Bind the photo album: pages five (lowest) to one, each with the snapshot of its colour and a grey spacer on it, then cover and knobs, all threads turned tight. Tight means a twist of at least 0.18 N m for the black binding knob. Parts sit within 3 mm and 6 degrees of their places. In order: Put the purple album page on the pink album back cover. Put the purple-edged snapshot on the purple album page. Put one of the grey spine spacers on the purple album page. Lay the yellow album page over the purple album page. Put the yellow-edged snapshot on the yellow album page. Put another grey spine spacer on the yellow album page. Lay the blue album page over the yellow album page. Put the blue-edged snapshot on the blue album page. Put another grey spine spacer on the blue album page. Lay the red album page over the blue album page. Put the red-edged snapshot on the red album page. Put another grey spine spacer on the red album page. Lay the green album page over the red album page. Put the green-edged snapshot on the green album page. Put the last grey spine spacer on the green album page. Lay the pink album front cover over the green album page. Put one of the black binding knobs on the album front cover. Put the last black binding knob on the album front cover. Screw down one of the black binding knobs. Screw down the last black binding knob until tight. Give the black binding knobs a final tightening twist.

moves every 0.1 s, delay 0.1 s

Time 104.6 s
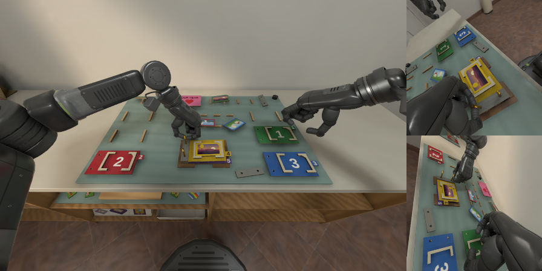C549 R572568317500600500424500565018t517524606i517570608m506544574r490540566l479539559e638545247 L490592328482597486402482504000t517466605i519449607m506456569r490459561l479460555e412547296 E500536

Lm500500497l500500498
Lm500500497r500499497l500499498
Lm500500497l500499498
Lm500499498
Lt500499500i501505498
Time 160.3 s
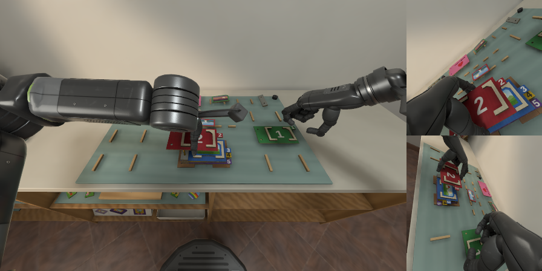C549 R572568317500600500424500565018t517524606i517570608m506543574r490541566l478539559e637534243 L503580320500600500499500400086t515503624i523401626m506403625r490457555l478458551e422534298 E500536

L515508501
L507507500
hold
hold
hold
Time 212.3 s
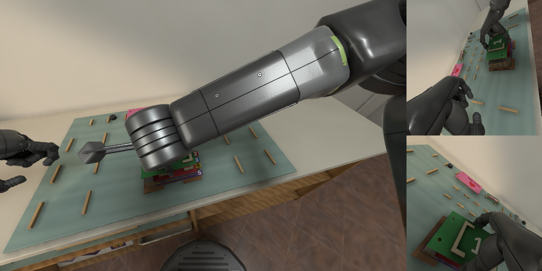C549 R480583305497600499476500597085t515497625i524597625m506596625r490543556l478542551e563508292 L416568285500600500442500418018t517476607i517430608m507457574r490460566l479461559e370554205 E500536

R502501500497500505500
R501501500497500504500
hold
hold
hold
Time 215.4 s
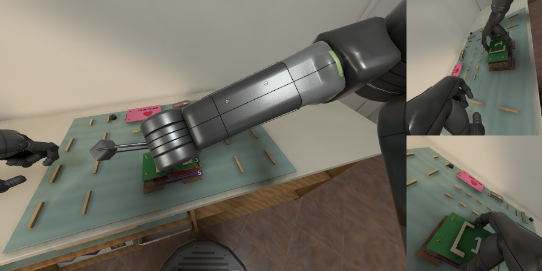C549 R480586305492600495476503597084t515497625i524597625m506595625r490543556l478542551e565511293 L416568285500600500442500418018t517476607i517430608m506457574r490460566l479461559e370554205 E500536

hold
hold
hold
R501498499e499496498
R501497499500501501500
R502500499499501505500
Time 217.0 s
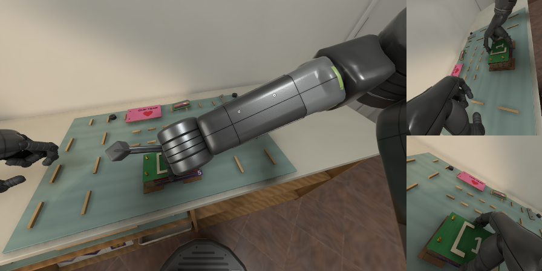C549 R480589305482598493477503597084t515497625i524597625m506595625r490543556l478542551e569515295 L416568285500600500442500418018t517476607i517430608m507457574r490460566l479461559e370554205 E500536

R501502499503500501500
R501503499503500501500
R501503499502500501500t501507501i500496501m500498500
Rt499500500i501500500m501500500
Rt500499500i500501500m500501500
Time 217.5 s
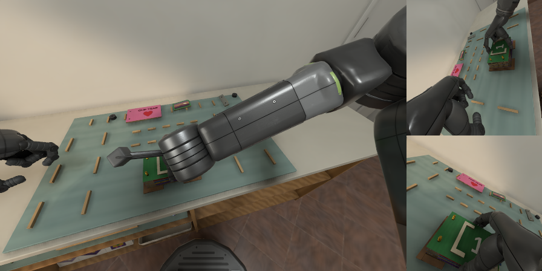C549 R480590305481598497477498597085t515496625i524598625m506595625r490543556l478542551e568515295 L416568285500600500442500418018t517476607i517430608m506457574r490460566l479461559e370554205 E500536

Rt500499500i500501500m500502500
Rt500499500i499502500m499503500
Rt500498500i500503500m500503500
Rt500495499i500505500m500507500r500498504l501498502
Rt501497499i500503500l500499503
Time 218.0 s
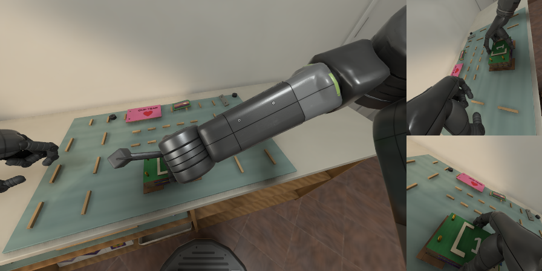C549 R480591305481598497477499597093t514493624i524601625m506599625r490543556l478542551e568515295 L416568285500600500442500418018t517476607i517430608m506457574r490460566l479461559e370554205 E500536

Ri500501500r500498507l501498505
Rm500501500l500499504
Rr500500504
Rr500500502l500500502
Rr500500502
Rl500500502
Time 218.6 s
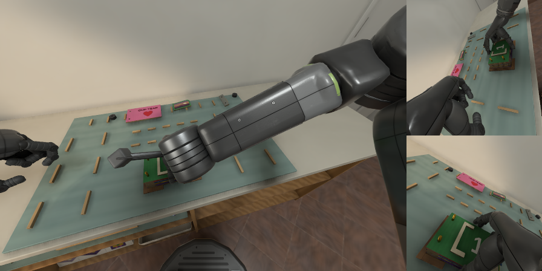C549 R480591305481598497477499597096t515490623i524604625m506604625r490541565l478540558e568515295 L416568285500600500442500418018t517476607i517430608m507457574r490460566l479461559e370554205 E500536

Rr500500501
R501498499 L501499500t500503500i500498500
R501494499l501499501 L504499505500499500500t498508501i499492500
R501488499 L508499512500497500500t498511504i498490504
R503480500e506487493 L514499522499494500500
R508475501501498499500 L520499530499492499500
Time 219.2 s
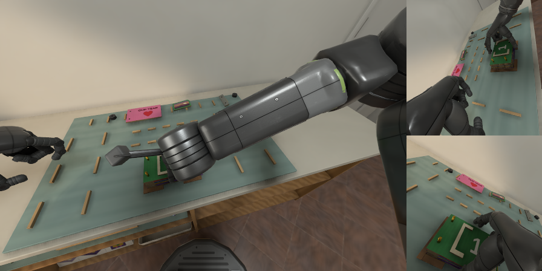C549 R480587305481598497477499597096t515490623i524604625m506604625r490540566l479539560e570513294 L418568290500600500445500416033t515486610i515420611m506457574r490460566l479461559e369552210 E500536

R521474505501492498500 L525500540499490499500
R534477507501486497500 L529501546500489499500
R544478510501482497500 L531502550500488499500
R547479510501481497500e560503479 L532503550500488498500
R548480510501481496500 L531505550500488498500
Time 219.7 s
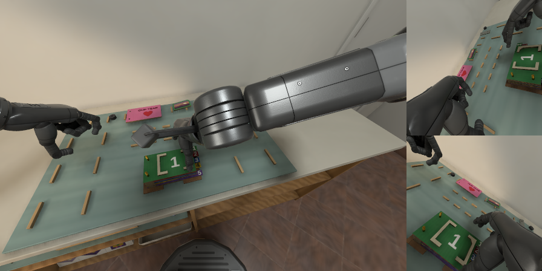C549 R496576308486599495457498590096t515490623i524604625m506604625r490540566l479539560e591511287 L431569311503600498461499408034t515488611i515419612m506457574r490460566l479461559e369548237 E500536

R547481509502480496500 L530505550500487498500
R547484509502480496500 L530507549501487499500e520493555
R547486510502480497500 L530508549501487499500
R548488510503480496500 L531508550501488499500
R547491509503480497500 L530510549500488498500
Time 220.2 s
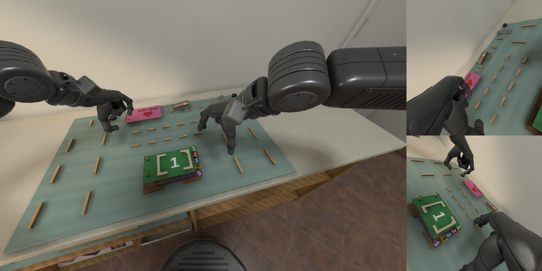C549 R518569313494600495430499572096t515490623i524604625m506604625r490540566l479539560e614520275 L446574335506600498481500402034t515488611i515419612m507457574r490460566l479461559e379546264 E500536

R547493509503481497500 L530511549500488498500
R545497509503481497500e526521480 L529512548501488498500
R541498508503483497500e521517482 L529513549501488498500
R535500506503485498500e515514486 L528514549501487498500e539501538
R526500504502489498500 L528515549501487499500e543501536
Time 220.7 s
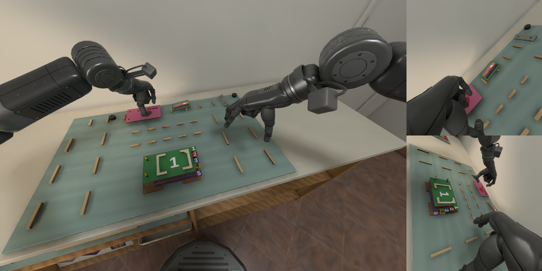C549 R539568317498600499413499549096t515490623i524604625m506604625r490540566l479539560e626529265 L460580359510599499500499400034t515488611i515419612m507457574r490460566l479461559e395547284 E500536

R518501503502492499500 L528515548502488499500e545503533
L528517547501488499500e549506531
R503500500 L526518546501488498500e550507528
L524517542501489498500e548507523
L520515536502491499500e544506518
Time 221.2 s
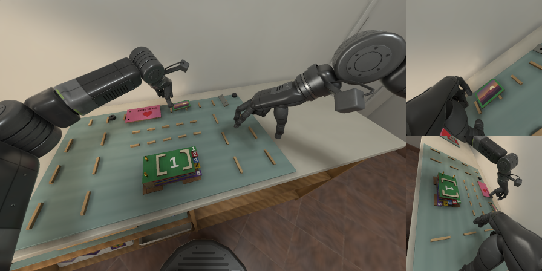C549 R543568318499600500409499543096t515490623i524604625m506604625r490540566l479539560e628531264 L473587379512599502518499402034t515488611i515419612m506457574r490460566l479461559e413548296 E500536

L515510526502493499500
L509506518
L503502509
L500500503500499500500
hold
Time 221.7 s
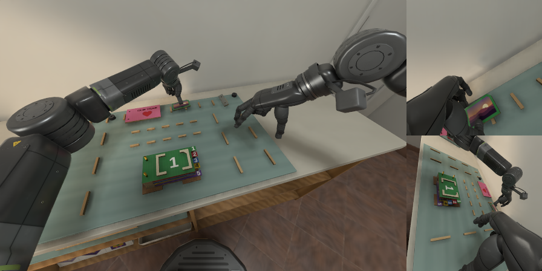C549 R543568318499600500410499543096t515490623i524604625m506604625r490540566l479539560e628531263 L479592390513599504526500403034t515488611i515419612m507457574r490460566l479461559e429550302 E500536

hold
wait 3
R498498499 L497499499
hold
R498498499
hold
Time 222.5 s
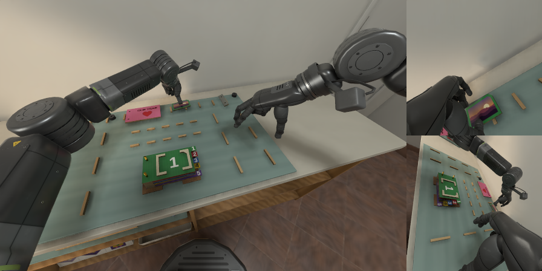C549 R543568318499600500410499543096t515490623i524604625m506604625r490540566l479539560e628531264 L478592390513599504526500404034t515488611i515419612m507457574r490460566l479461559e428550302 E500536

R499499499
hold
L499502499501500500500
L499508499
L499515499502500500500
L500519499
L500517499
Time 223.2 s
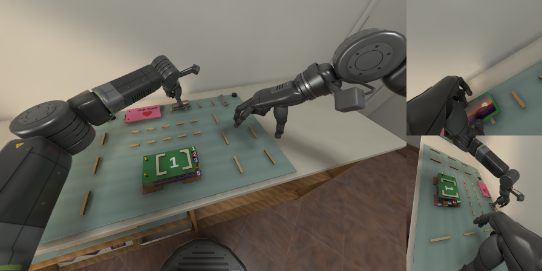C549 R543568318499600500410499543096t515490623i524604625m506604625r490540566l479539560e628531264 L478596390513599505526502404034t515488611i515419612m507457574r490460566l479461559e428552301 E500536

L499513498
L499507498
L499503499
hold
hold
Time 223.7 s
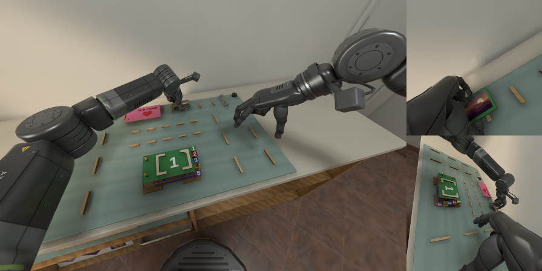C549 R543568318499600500410499543096t515490623i524604625m506604625r490540566l479539560e628531264 L478601390513599506526502404034t515488611i515419612m507457574r490460566l479461559e427555301 E500536

Lt501495496i501505496
hold
Lt500500501i500500501
Lt499497500i500503499m500500499r500500499l500499499
Lt500496499i501505498m500500497r500500497l500500497
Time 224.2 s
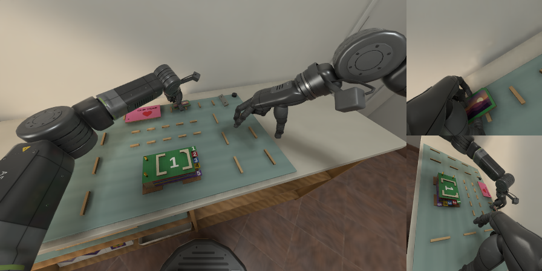C549 R543568318499600500410499543096t515490623i524604625m506604625r490540566l479539560e628531264 L478601390513599506526502404031t516485609i515421610m506457574r490460566l479461559e427555301 E500536

Ll501500497
Lm500500497r500500497l501500497
Lm500500497r500500497
Li500504499m500500497r500500497l500500498
Lm500500497r500500497l500499498
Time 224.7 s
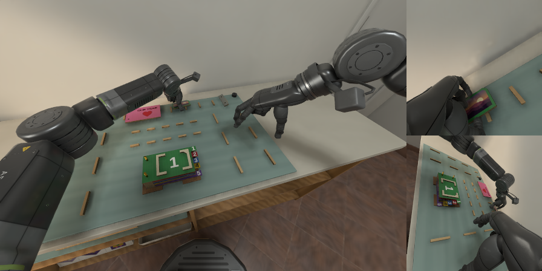C549 R543568318499600500410499543096t515490623i524604625m506604625r490540566l479539560e628531264 L478601390513599506526502404030t516484608i516422609m507457569r490460561l479461555e427555301 E500536

hold
L499498499m500500497r500499498l500499499
L499495499
L499490499
L500486498m500499499r499499499l500499499
L500484496
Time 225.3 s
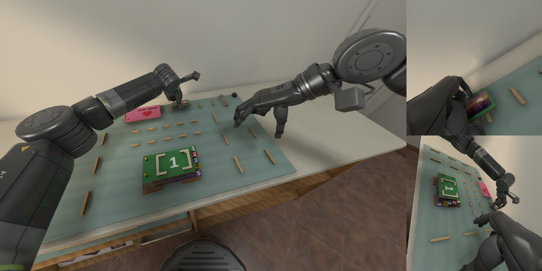C549 R543568318499600500410499543096t515490623i524604625m506604625r490540566l479539560e628531264 L478599390513599506526502404030t516484608i516421609m507457565r490459558l479459553e427554301 E500536

L500484485501500501500
L501484472e481490494
L502485457501500502500e473489491
L502486447500500502500e472490489
L503487441500500503500e474493489
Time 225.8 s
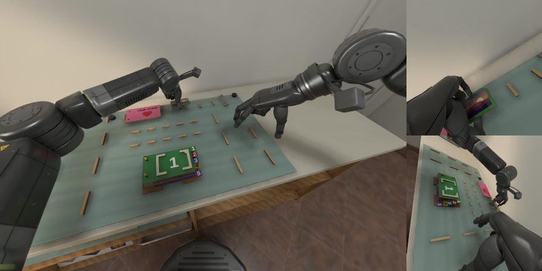C549 R543568318499600500410499543096t515490623i524604625m506604625r490540566l479539560e628531264 L479592378511599507526504404031t516484608i516421609m507456565r490459557l478459552e418550298 E500536

L503486439e477492489
L503487439500501503500e480492490
L503488438e484492491
L504490438499501503500e488493493
L504492438499500503500e492493495
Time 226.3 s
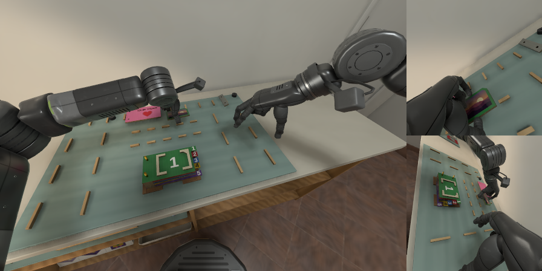C549 R543568318499600500410499543096t515490623i524604625m506604625r490540566l479539560e628531264 L480586350507599508526506404031t516484608i516421609m507456565r490459557l478459552e408546293 E500536

L504495438500500503500e496493497
L504496439500500503500e500494500
L504497439500501503500e503487501
L504498440e507473500
L503499447500501502500e510462498
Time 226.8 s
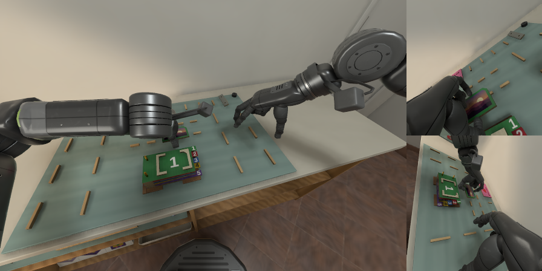C549 R543568318499600500410499543096t515490623i524604625m506604625r490540566l479539560e628531264 L482584324503600509525508404031t516484608i516421609m507456565r490459557l478459552e407543293 E500536

L502500456499500502500e513462498
L501504471499500502500e511476500
L501507484e510488501
L500506494e504494500
Le501498500
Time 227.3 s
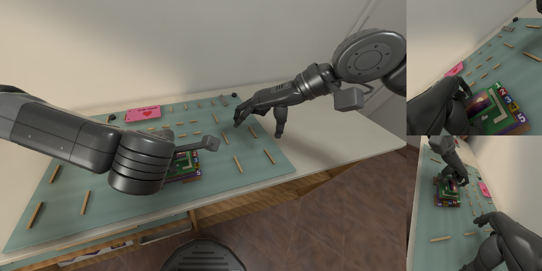C549 R543568318499600500410499543096t515490623i524604625m506604625r490540566l479539560e627531264 L483587306500600509524509403031t516484608i516421609m507456565r490459557l478459552e412529292 E500536

hold
hold
L500498499
L500499498500501499500
L499500497500502497500
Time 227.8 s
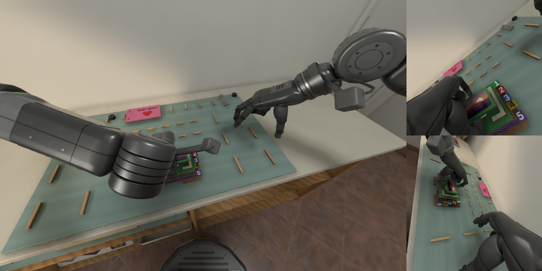C549 R543568318499600500410499543096t515490623i524604625m506604625r490540566l479539560e627531264 L483587305500600509524509403031t516484608i516421609m507456565r490459557l478459552e412529292 E500536

L498502497500502495500
L499502497500502494500
L499501497500502495500
hold
hold
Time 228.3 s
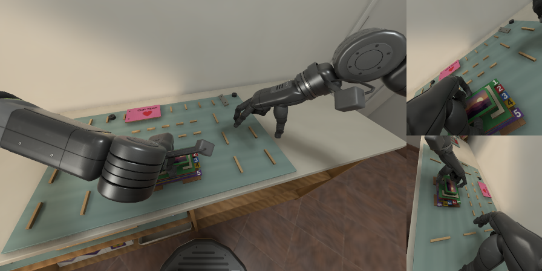C549 R543568318499600500410499543096t515490623i524604625m506604625r490540566l479539560e628531264 L483587304507599509522507403031t516484608i516421609m507456565r490459557l478459552e408531291 E500536

hold
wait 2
L500500499
Lt499497500r500499500
hold
hold
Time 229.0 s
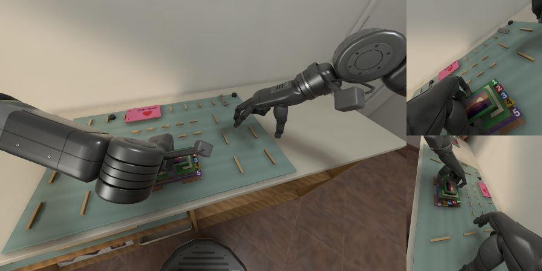C549 R543568318499600500410499543096t515490623i524604625m506604625r490540566l479539560e627531264 L483588304508599509521507403031t516484608i516421609m507456565r490458557l478459552e408532291 E500536

L499501499
L499504499500500499500
L499505499
L499505500
L499503500
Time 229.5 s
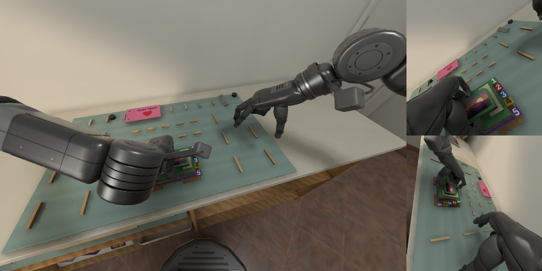C549 R543568318499600500410499543096t515490623i524604625m506604625r490540566l479539560e628531264 L483590304509599509521507403031t516484608i516421609m507456565r490458558l478459552e407533291 E500536

L498502500
L498501500
L498501500501500501500
L499501499
L500501499501501502500
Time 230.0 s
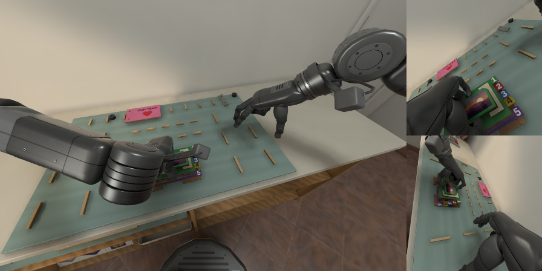C549 R543568318499600500410499543096t515490623i524604625m506604625r490540566l479539560e628531264 L482591305508599509521507403031t516484608i516421609m507456565r490458558l478459552e407534291 E500536

L500501499501501502500
L500500499
L500500498500500501500
hold
L500500499
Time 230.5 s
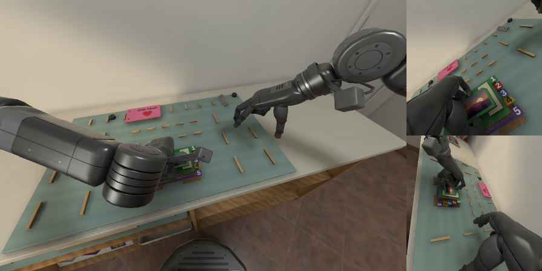C549 R543568318499600500410499543096t515490623i524604625m506604625r490540566l479539560e627531264 L482591305506599510520508402031t515484608i516421609m507456565r490458558l478459552e408534292 E500536

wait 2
Lt500498500i500502499
L499499499t501500500i500501500
L499498499t500501502i500499502
Lt499502503i499498503
L500497499t499503504i500497504
L500496499t499504505i500497505
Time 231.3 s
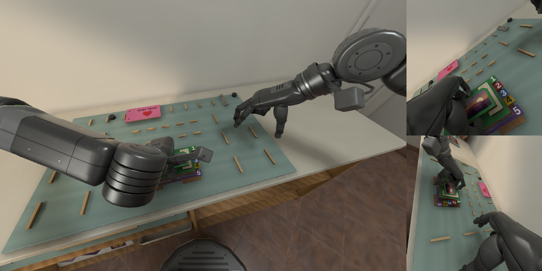C549 R543568318499600500410499543096t515490623i524604625m506604625r490540566l479539560e627531264 L482591305506599510520508402032t516485609i515420611m507456565r490458558l478459552e408533291 E500536

Lt499507508i500497506m500501504r500501502l500501502
Lt498508507i500498504m500500506r500503504
L499501499t498508505i500499502m500500506r500501506l501502503
Lt497508503m500500505r500500505l501502503
Lt498508501m500500504l501501503
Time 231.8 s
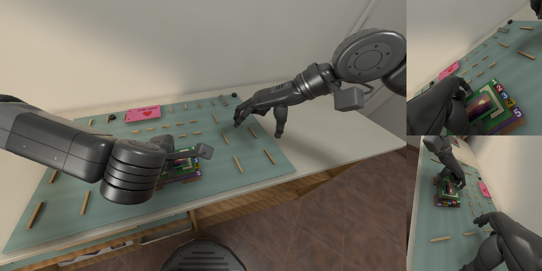C549 R543568318499600500410499543096t515490623i524604625m506604625r490540566l479539560e627531264 L483589305506599510520508402036t514487617i515415618m507456570r490460562l478460555e408532291 E500536

Lt500511504i500496505r500500502l500500502
Lt502511504r500500502l500500502
Ll500500502
Lt502510502
Lt502511501
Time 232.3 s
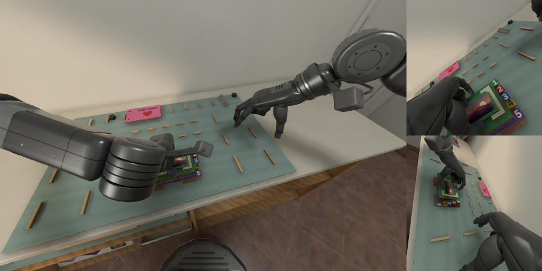C549 R543568319499600500410499543096t515490623i524604625m506604625r490540566l479539560e627531264 L483588305506599509521508402038t514487619i515411623m507456574r490460566l479461559e408532291 E500536

Lt502512501
Lt502513501
Lt502514501
hold
L499506497t503515500
L500501496t503516500
L499495497t503516500
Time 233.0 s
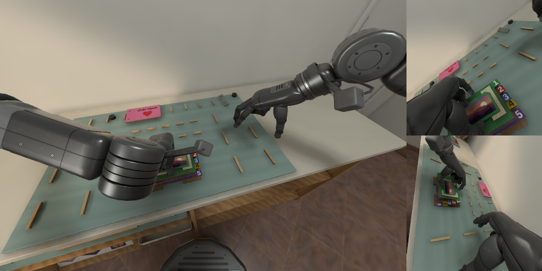C549 R543568318499600500410499543096t515490623i524604625m506604625r490540566l479539560e627531264 L482588305506599509521507402040t515489619i515411623m507456574r490460566l479461559e408532291 E500536

L498486501t502515500e497489495
L493477508501501500500t500506500
L480474516501505500500t498495502
L467478517500509501500t498492503
L468483501499509501500t499492502
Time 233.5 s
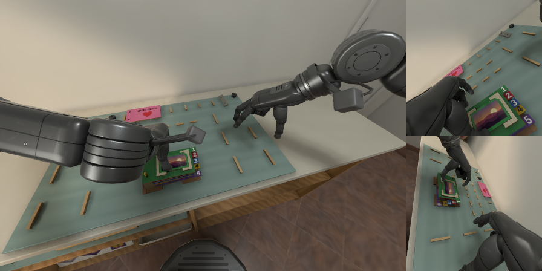C549 R543568319499600500410499543096t515490623i524604625m506604625r490540566l479539560e627531264 L476580310506599509515508401050t515499622i515411623m507456574r490460566l479461559e397530283 E500536

R498499499500500499500 L479486481499508500500t498496501
R500499499 L492491476
L498495486500502500500
hold
hold
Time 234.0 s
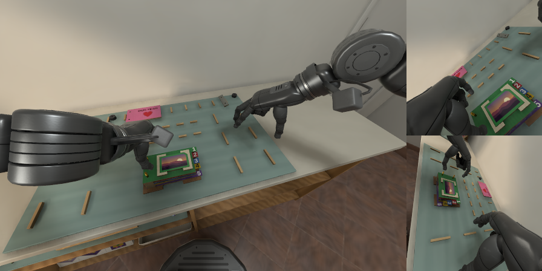C549 R543568319500600500410500543096t515490623i524604625m506604625r490540566l479539560e627531265 L471576304506600507507507401046t514495623i515411623m507456574r490460566l479461559e390530276 E500536

hold
hold
L500499498
Rm500499500
Rt500499500i498501500m499485499
Rt500498500i495501499m499460487
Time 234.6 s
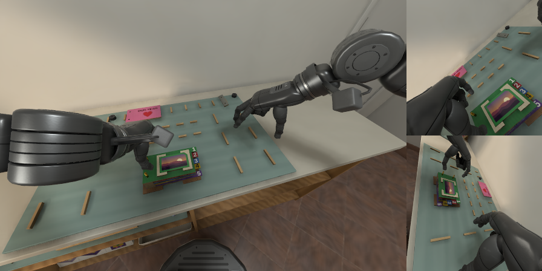C549 R543568319500600500410500543096t515490623i524604625m506603625r490540566l479539560e627531264 L471576304506600507507507400046t514495623i515411623m507456574r490460566l479461559e390530276 E500536

Ri493501499m500447464
Rt500499500i494502499m501460454
Rm502482466
Rm501496485
Rm500499495
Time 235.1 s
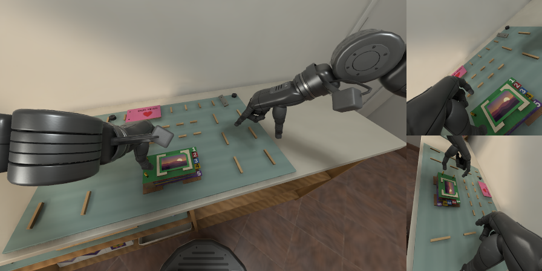C549 R543568319500600500410500543071t515488623i516604624m506544579r490540566l479539560e627531264 L471576304506600507507507400046t514495623i515411623m507456574r490460566l479461559e390530276 E500536

hold
R499499501500502500500t500505501i500495501 L497498501500501500500
R499499505500506501500t500510501i500489501 L492496504500502500500
R498499512499512502500t500513501i500488501 L483493509500504501500
R497500519499519502500t500511498i500487494 L474490513499507501500
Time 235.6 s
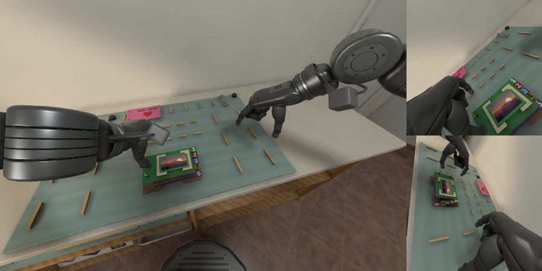C549 R543568320499600500412499547059t515496624i515596625m506543574r490540566l479539560e627530265 L469575305506600507506507400046t514495623i515411623m507456574r490460566l479461559e389530274 E500536

R496501527499525502500t500510493i500487487 L464487513499511501500
R496502533499531503500t500512485i501488483 L455484508499514501500
R496503536500535504500t500510485i501490489 L449483497499516502500
R496504537500537504500t501510489i501490495e483487515 L448484484499518502500
R495505537501537504500t501511495i500494499e479486518 L451487474499519502500
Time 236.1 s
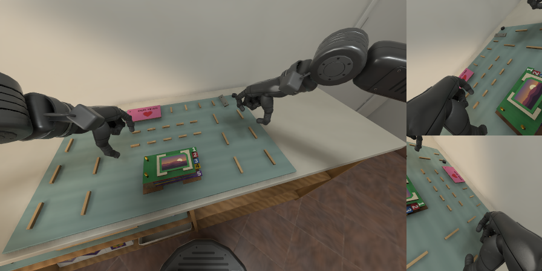C549 R541570334494600499442497582030t516515609i516575608m506543574r490540566l479539560e623527269 L450569308505600504485504401046t514495623i515411623m507456574r490460566l479461559e374538254 E500536

R495507538502537504500t500502499i500498499m500500499l500500499e476486520 L452491468499519502500
R496509537502537504500t500500499i500498500m500501500e473488522 L453494466499518503500
R496510537502537504500t500501500m500500501e470491524 L454498465499518503500
R496512538503537504500t500503500m500500501e464495528 L457501467499518503500
R495514538503537503500l500500501e460497529 L462504471499516502500e504523459
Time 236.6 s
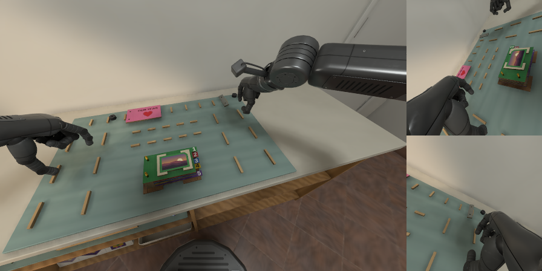C549 R539574355488599508506493600020t516522606i517569608m506544575r490540566l479539559e608521282 L425566292502600501454502411046t514495623i515411623m507456574r490460566l479461559e367553217 E500536

R495515537504537502500i500498500m500500499e455499529 L471504478499512502500e505518470
R495516537504537502500t501504499i501495499m500500497r500500498l500501499 L479504484499509502500e504513481
R495516536504537502500t501500500i500499500m500500499r500500501l500501500 L488502490
R495517537504537502500t501501500i500502500m500500501r500500501 L495501494500503501500
R495518537504537501500l500500501
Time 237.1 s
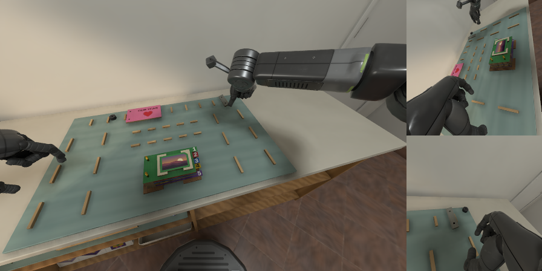C549 R536582374493598519562489578016t517524606i517568607m506544573r490540566l478540559e585524295 L415568285500600500442500418046t514495623i515411623m507456574r490460566l479461559e369559207 E500536

R495518536505536500500t500501500
R495516533505533500500
R495514527504527500500
R496511522503522500500
R498511515502516500500 L502498499
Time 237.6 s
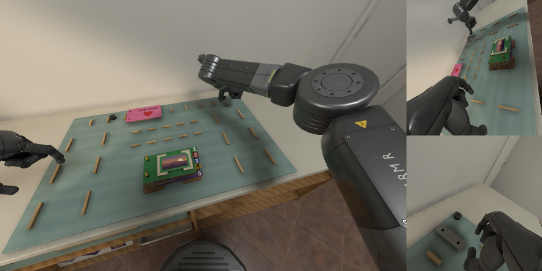C549 R535589388504597526590486541016t517525606i517569607m506544574r490540566l478539560e561535302 L415568285500600500442500419046t514495623i515411623m507456574r490460566l479461559e369559207 E500536

R499512509502510500500
R501509503501505500500
hold
hold
hold
